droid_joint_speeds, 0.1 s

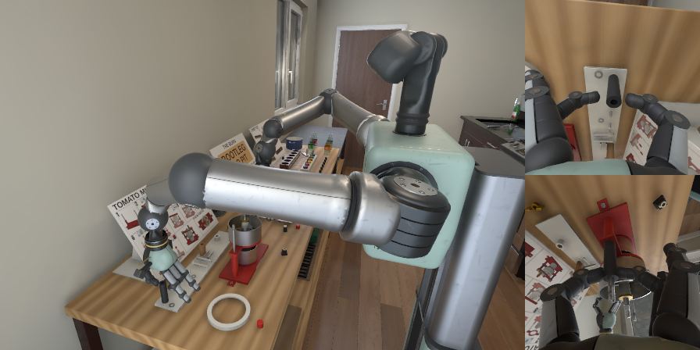R joints 117 52 -124 117 -52 15 -10, 496 -186 161, 6 33 -94, -97 25 2, 14, tips 0 -19 129, 23 78 145, 0 12 130, -23 78 145. L joints 100 15 -127 67 -61 22 -36, 647 168 61, 0 0 -100, 100 0 0, 33, tips 0 27 129, 23 -98 134, 0 -24 130, -23 -100 131. Torso joints 810. Base. Camera 154 705 676, 31 -88 -36, -94 -33 1

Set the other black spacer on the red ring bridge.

[0.00, 0.00, 0.00, 0.00, 0.00, 0.00, 0.00, 0.90, 0.000, -0.020, 0.000, 0.000, 0.000, 0.000, 0.000, 0.030, 0.020, 0.000, 0.000, 0.000, 0.00, 0.00, 0.00, 0.00, 0.00, 0.00, 0.00, 0.85, 0.000, -0.042, 0.000, 0.000, 0.000, 0.000, 0.000, 0.031, 0.000, 0.000, 0.000, 0.000, 0.000, 0.000, 0.000, 0.00]
